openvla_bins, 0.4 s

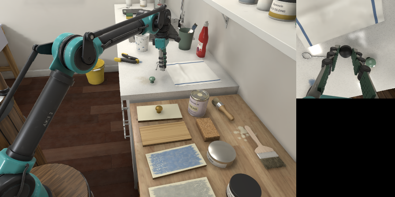R 82 -182 1106, 8 80 59, -33 58 -75, 32. Camera 599, 1 -79 -62

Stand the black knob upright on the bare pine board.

128 124 117 128 128 128 53
